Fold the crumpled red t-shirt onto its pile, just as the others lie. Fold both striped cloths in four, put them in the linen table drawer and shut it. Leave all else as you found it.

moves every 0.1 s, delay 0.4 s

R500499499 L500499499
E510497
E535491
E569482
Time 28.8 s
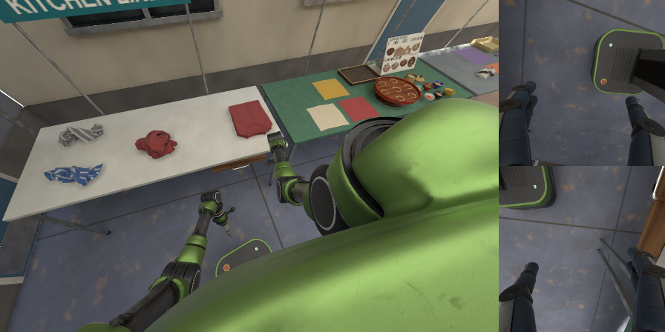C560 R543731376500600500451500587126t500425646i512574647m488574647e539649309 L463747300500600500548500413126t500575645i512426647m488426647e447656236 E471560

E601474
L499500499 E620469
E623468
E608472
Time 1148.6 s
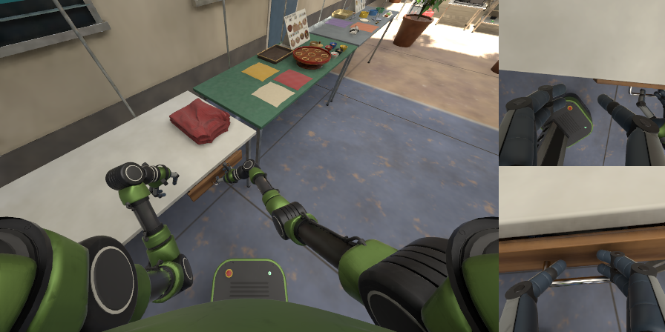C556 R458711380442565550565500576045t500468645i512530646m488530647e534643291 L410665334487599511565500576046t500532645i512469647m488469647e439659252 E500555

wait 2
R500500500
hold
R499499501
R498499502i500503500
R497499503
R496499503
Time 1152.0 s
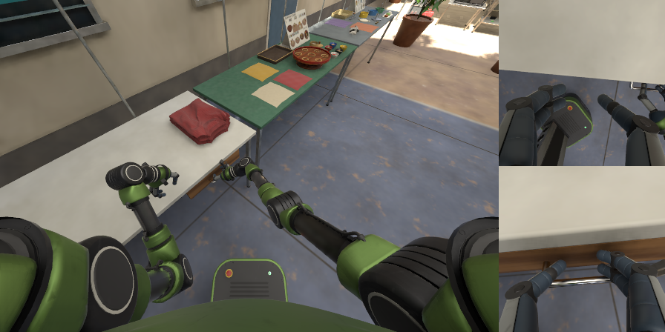C556 R454711384442565550566500575045t500468645i512530646m488530647e529637299 L410665335487599511565500576046t500532645i512469647m488469647e439659252 E500555

R514492489i500524495 L503491495
R518490485i500499500 L503490494501500500500
R520486484501500501500i500489502 L503488493t500501500
R521482484502500502500i500488503 L503489493
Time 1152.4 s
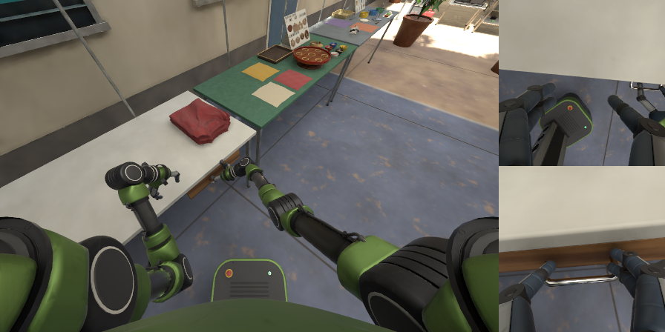C556 R455710384442565550565500576088t500449646i512557647m488550647e530638297 L411664334487599511565500576085t500552646i512450647m488450647e439659252 E500555

R522475485503500504500i500493501 L503490494
R525469486504500505500 L503490495
R527462487505500506500 L503490495
R528458487506500507500 L503490495
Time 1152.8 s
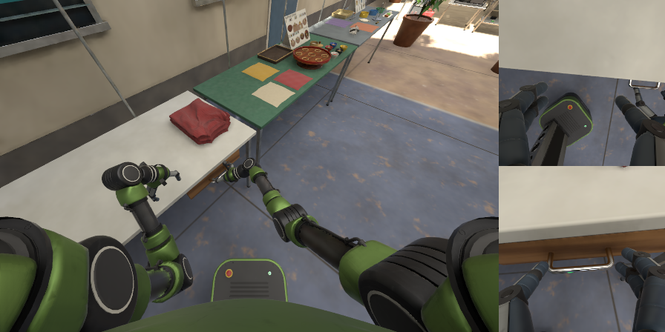C556 R460707380442564550565500576102t500441646i512563646m488557647e535644290 L411661332487598512565500576100t500559646i512442647m488442647e439659252 E500555

R529454487507500507500 L503491494
R528453488507500508500 L502491495
R527452491507500508500 L502492495
R525452494507500508500 L502492496
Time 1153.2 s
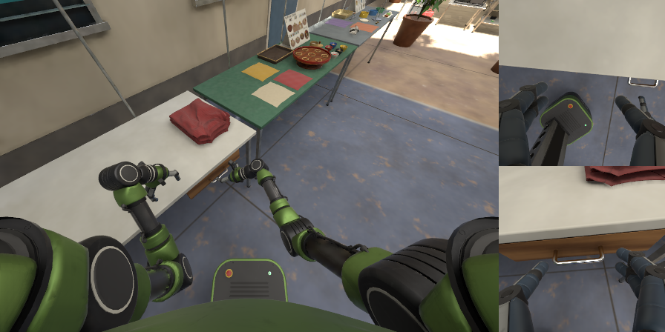C556 R467697375439559552565500576100t500441646i512558646m488557647e541651280 L412658331487598512565500576100t500559646i512442647m488442647e439659253 E500555

R521450498507500509500 L502492497
R517449502508500509500 L501493498
R514448505508500510500 L501494498
R512448508508500510500 L501495498
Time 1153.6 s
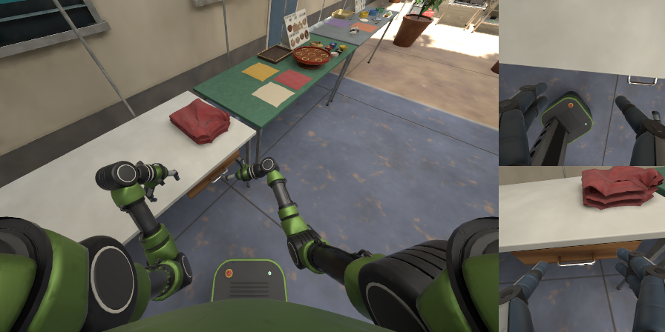C556 R476682373434550557565500576100t500441646i512558646m488557647e546655272 L412656330487598512565500576100t500559646i512442647m488442647e438659254 E500555

R510451508508500509500 L501495499
R509456508507500508500 L501495499
R507466506506500506500
R505475504505500505500 L500497499
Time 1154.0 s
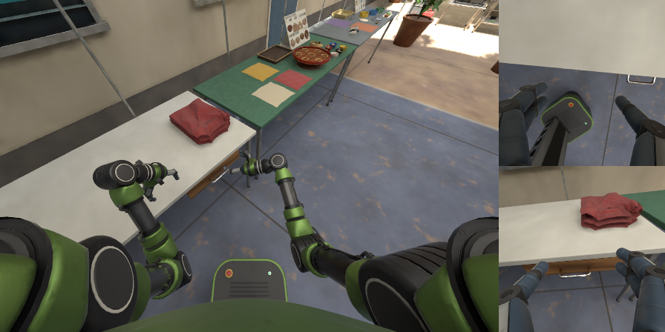C556 R481666373430539560565500576100t500441646i512558646m488557647e549656269 L413654329487598512565500576100t500559646i512442647m488442647e438659255 E500555

R503485502
L500498499
hold
hold
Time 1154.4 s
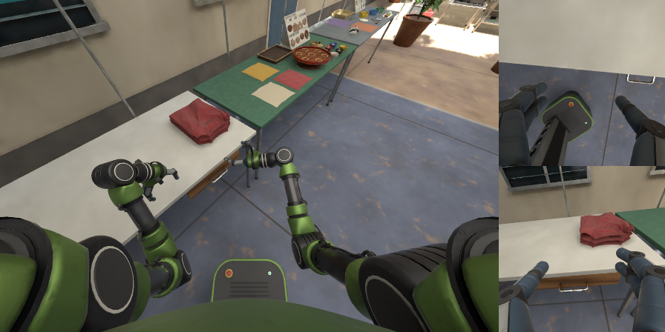C556 R484653376427528563565500576100t500441646i512558646m488557647e550655271 L413653329487599512565500576100t500559646i512442647m488442647e437659255 E500555

hold
hold
hold
hold
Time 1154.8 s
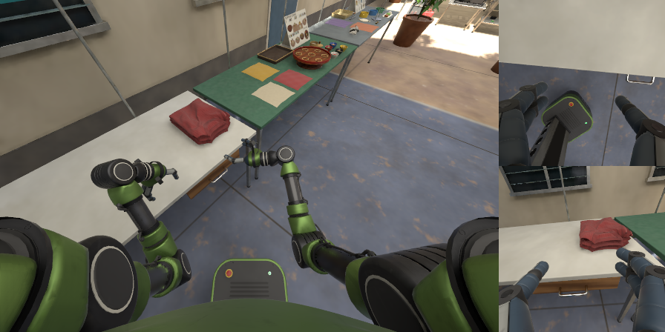C556 R484650377427526563565500576100t500441646i512558646m488557647e550655271 L413652329487598512565500576100t500559646i512442647m488442647e437659256 E500555

hold
hold
hold
hold
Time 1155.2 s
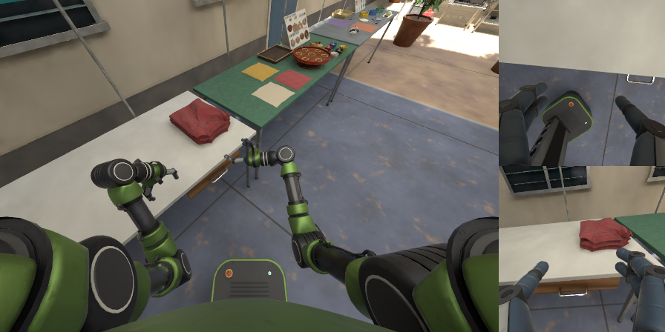C556 R484650377427526563565500576100t500441646i512558646m488557647e550655271 L413652329487598512565500576100t500559646i512442647m488442647e437659256 E500555

hold
hold
hold
hold
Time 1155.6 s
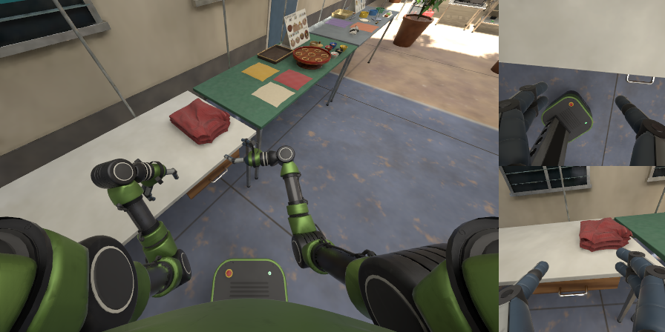C556 R484650377427526563565500576100t500441646i512558646m488557647e550655271 L413652329487598512565500576100t500559646i512442647m488442647e437659256 E500555

done
